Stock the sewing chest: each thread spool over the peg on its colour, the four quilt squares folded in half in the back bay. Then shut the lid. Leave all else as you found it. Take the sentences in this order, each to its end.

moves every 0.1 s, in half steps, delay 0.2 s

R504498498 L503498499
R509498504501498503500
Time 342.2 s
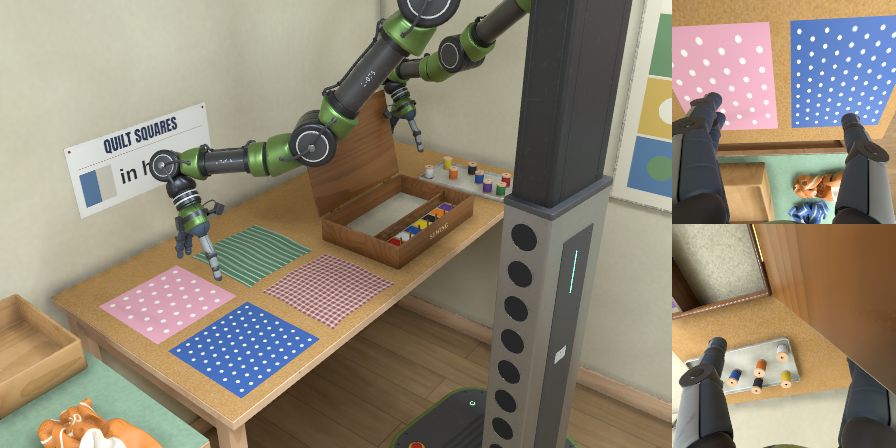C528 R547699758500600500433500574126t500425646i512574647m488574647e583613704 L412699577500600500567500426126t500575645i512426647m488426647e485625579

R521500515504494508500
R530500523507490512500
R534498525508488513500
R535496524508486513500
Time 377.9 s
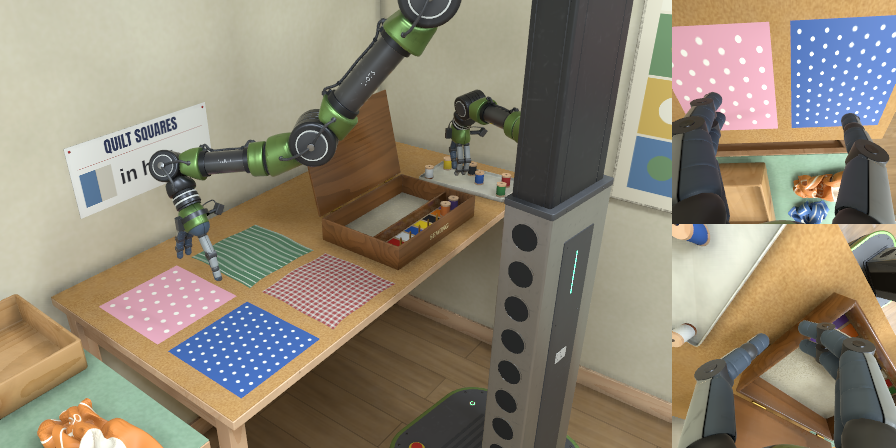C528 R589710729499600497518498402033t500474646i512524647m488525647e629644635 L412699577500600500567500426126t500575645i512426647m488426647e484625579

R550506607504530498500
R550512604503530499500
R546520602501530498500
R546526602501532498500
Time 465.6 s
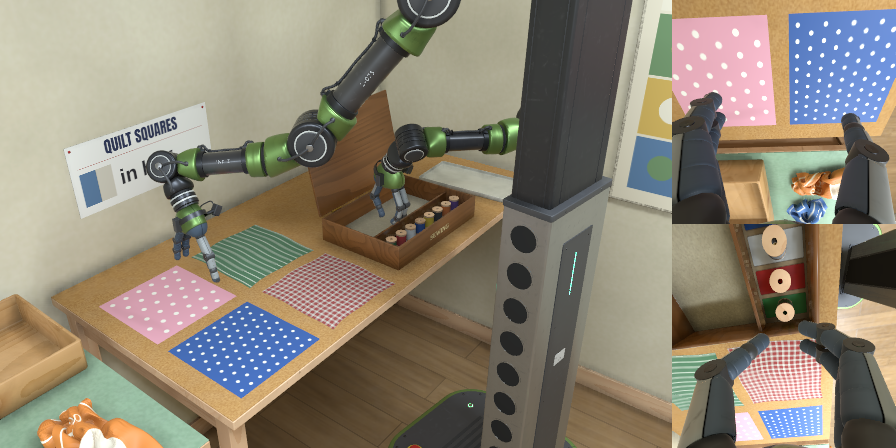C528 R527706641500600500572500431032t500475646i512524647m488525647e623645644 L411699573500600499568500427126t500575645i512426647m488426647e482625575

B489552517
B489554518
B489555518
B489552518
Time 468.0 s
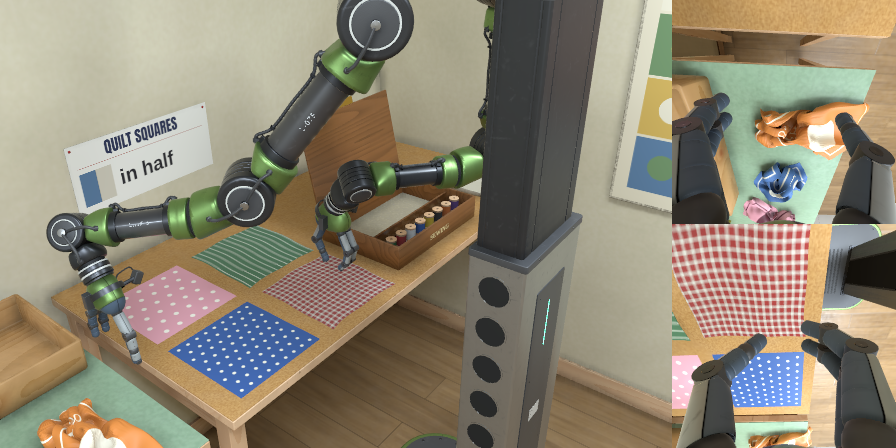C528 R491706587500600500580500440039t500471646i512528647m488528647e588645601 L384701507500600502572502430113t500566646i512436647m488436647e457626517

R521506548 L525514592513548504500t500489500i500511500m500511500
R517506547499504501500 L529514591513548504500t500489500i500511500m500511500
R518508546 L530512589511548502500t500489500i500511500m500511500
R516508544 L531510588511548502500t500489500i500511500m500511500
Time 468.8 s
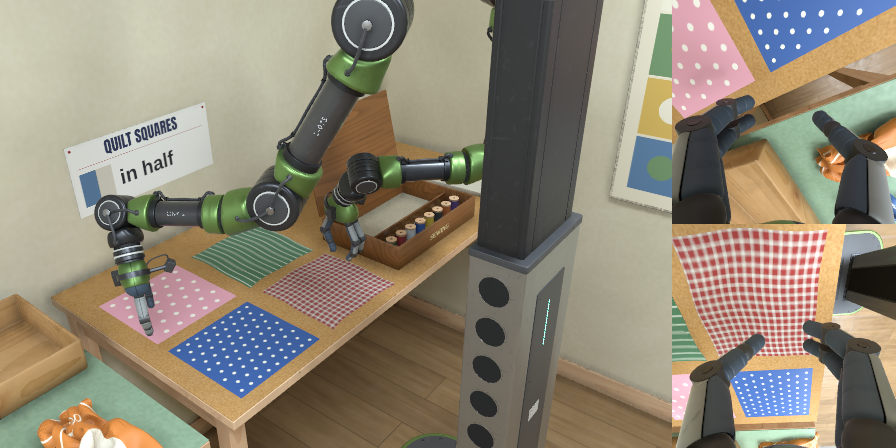C528 R496708601500600500578500438042t500470646i512529647m488529647e595645602 L391706535501599515528514405060t500539646i512462647m488462647e469634525

R512514540500504500500 L546510577509550502500t500495499i500503499m500503499
R512514538 L549510574509550502500t500485496i500512498m500512498
R510516536 L550510570507548501500t500504502i500499502m500499502
R510516536500502500500 L553510567507548501500
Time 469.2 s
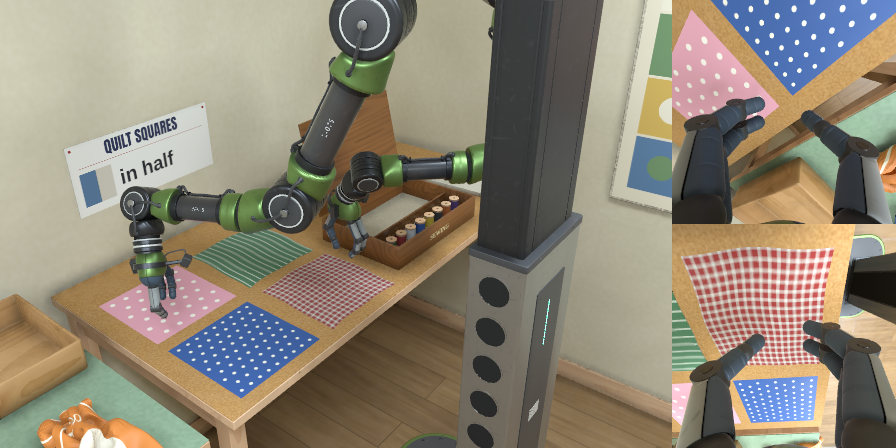C528 R498710608500600500577500437042t500470646i512529647m488529647e597644601 L398707548505598519501518402036t500526644i512472645m488472645e477637528

R509516535 L556510564507548501500i500495501m500495501
R507518534 L558508561506550503500
R507522534 L560508556506550503500i500499500m500499500
R506526532 L561508555506550503500
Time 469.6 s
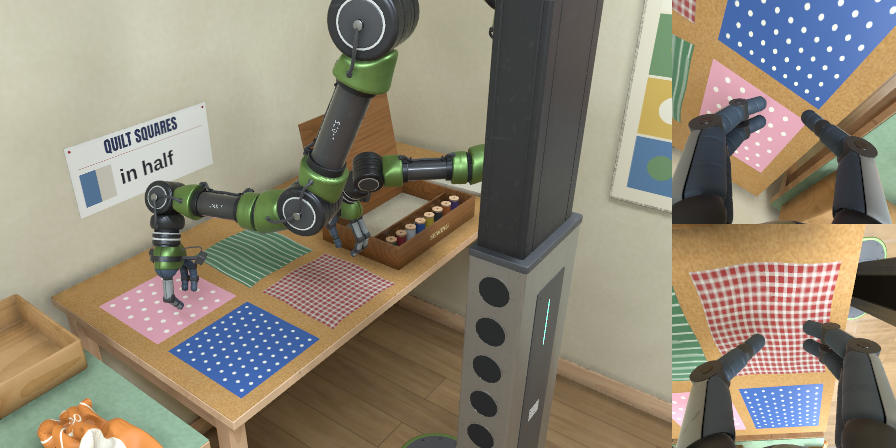C528 R499713614500600499577499436042t500470646i512529647m488529647e598644600 L406709560510597520475522406040t500529645i512472647m488472647e483639529

R504528531 L559510554504548501500
R503532530 L559510554504548501500
R503536530 L559510551503548503500
R501538528 L559510548504550504500
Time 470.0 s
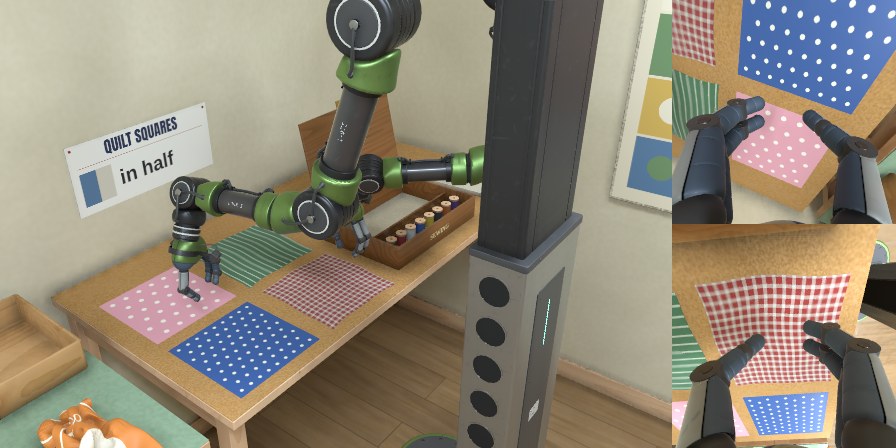C528 R500717619500600499577499436042t500470646i512529647m488529647e598644599 L416711569514597520449524417042t500530646i512471647m488471647e491642529

R501532523 L562512542503550506500
R504526517 L561512539503550506500
R503516508 L564512536502550504500
L564512534503550503500
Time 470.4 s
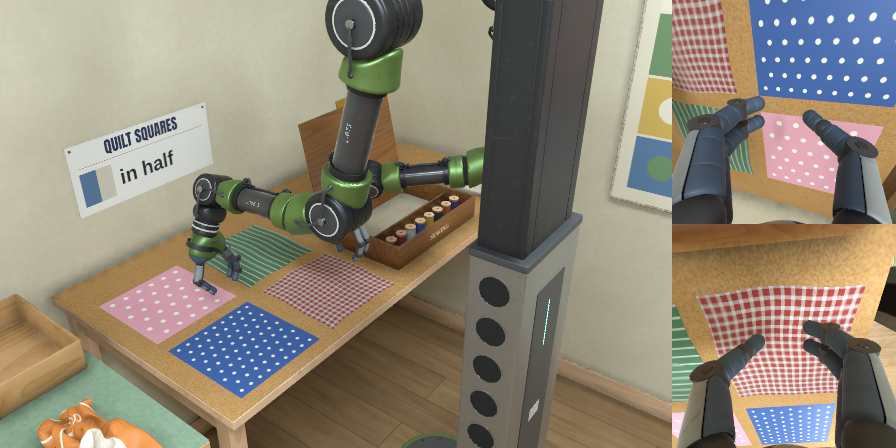C528 R500722624500600499577499436042t500470646i512529647m488529647e596645598 L425713577517597517429524434042t500530646i512471647m488471647e497643528

R501502501 L563512532502548504500
L562514529503548506500
L564512528502548507500
L564512525502548507500
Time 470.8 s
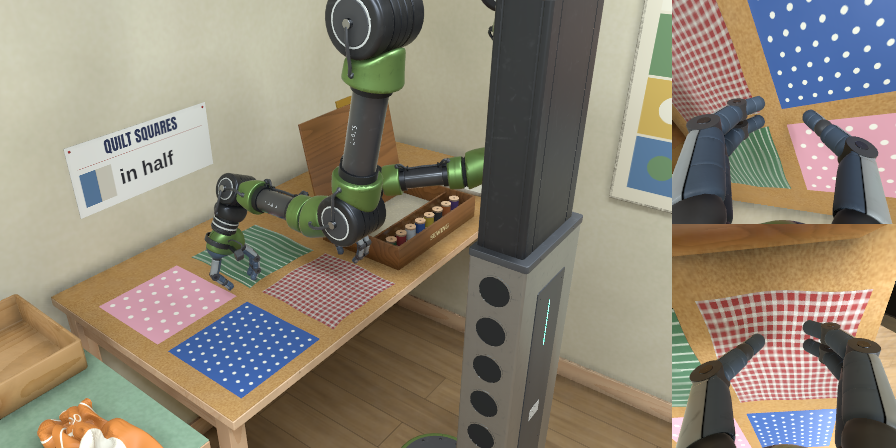C528 R500725625500600500577500436042t500470646i512529647m488529647e595645598 L435715582519597512413523457042t500530646i512471647m488471647e503644525

L562512524502548507500
L562512521502550507500
L560512520502550507500
L560512517500548508500
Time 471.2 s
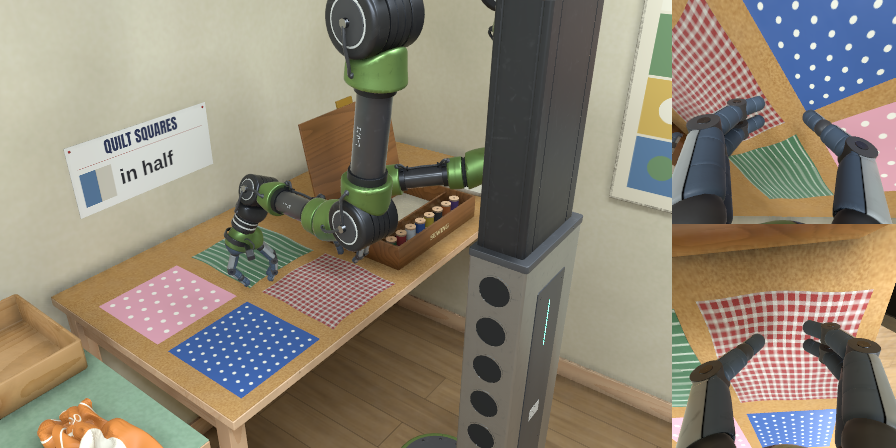C528 R500725625500600500577500436042t500470646i512529647m488529647e595645598 L445717587518598508404519482042t500530646i512471647m488471647e508645522

L559512515500548508500
L560514514502548510500
L557512514502548510500
L557512511502548510500
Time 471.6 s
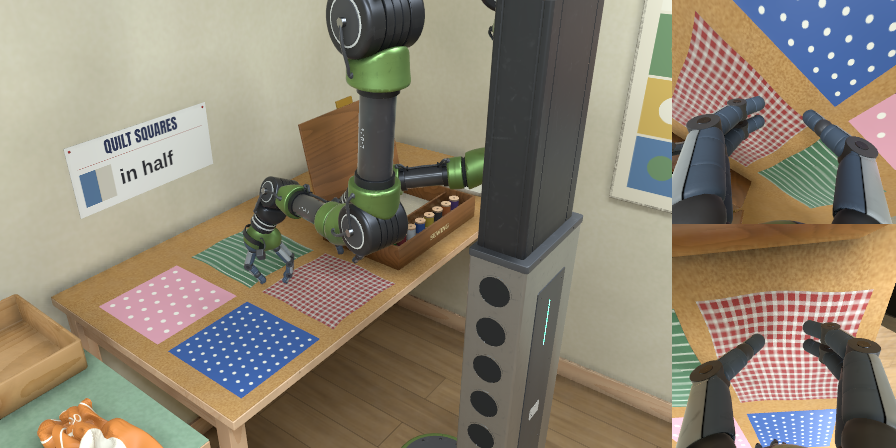C528 R500725625500600500577500436042t500470646i512529647m488529647e595645598 L454719590515599503401515509042t500530646i512471647m488471647e512645517

L554512511501548511500
L554514509502548513500
L553514507502548513500
L550512505502546513500
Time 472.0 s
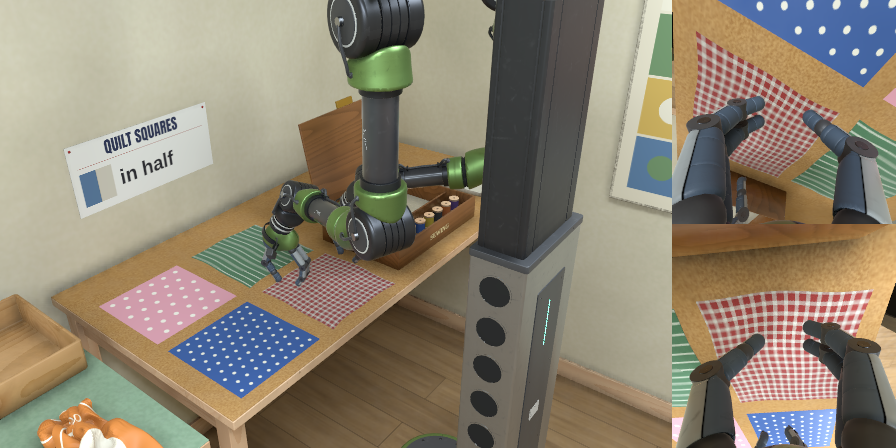C528 R500725625500600500577500436042t500470646i512529647m488529647e595645598 L463721592510600500407509535042t500530646i512471647m488471647e515645512

L543510503503540511500
L534508501502532510500
L523504502
L513502501500510503500
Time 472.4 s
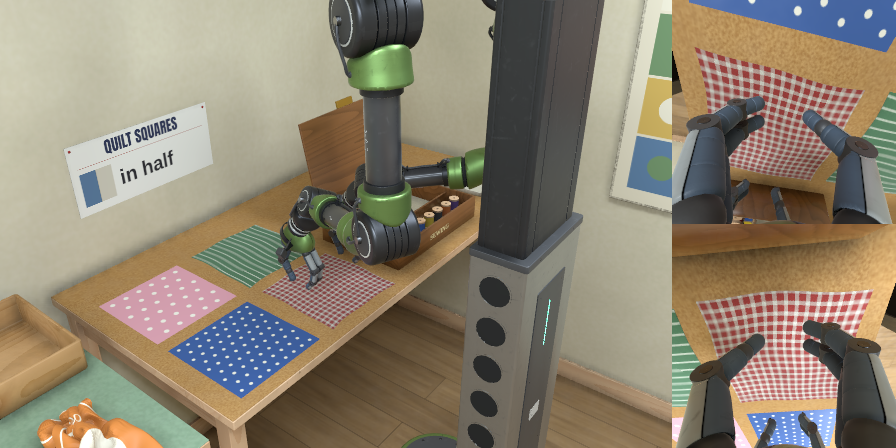C528 R500725625500600500577500436042t500470646i512529647m488529647e595645598 L471724593502600499418502557042t500530646i512471647m488471647e517645507

hold
hold
hold
hold
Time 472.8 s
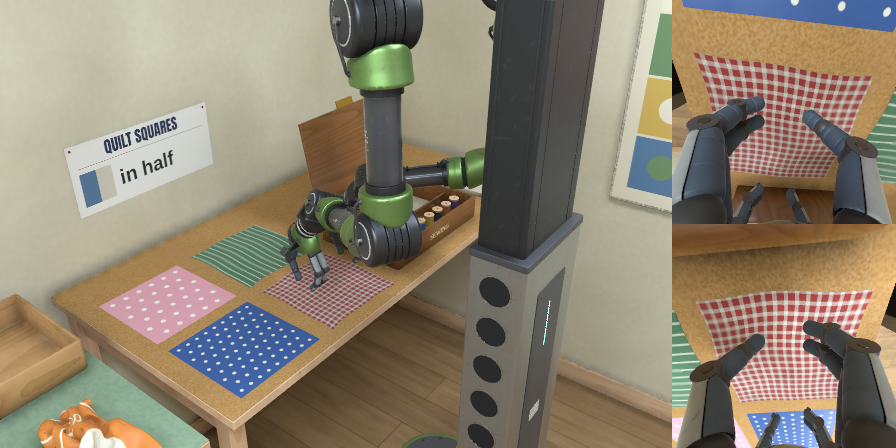C528 R500725625500600500577500436042t500470646i512529647m488529647e595645598 L473724594500600499423500564042t500530646i512471647m488471647e517645505

hold
L503498497
R500498497
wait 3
R501504499 L500504497
R503512497 L498510496
R504520498 L495518493
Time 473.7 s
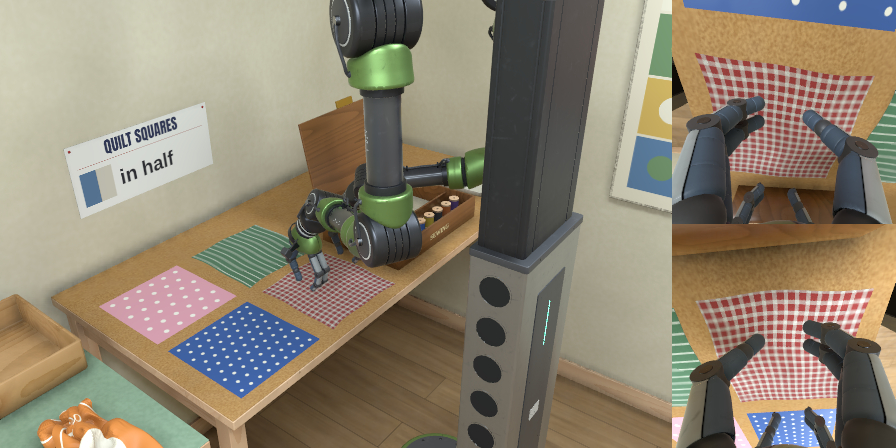C528 R500724625500600500577500436042t500470646i512529647m488529647e595645598 L473724593500600499423500564042t500530646i512471647m488471647e517645505

R504526498 L495526493
R504530498 L495530493
R504532498 L495532493
R504532498 L497532494
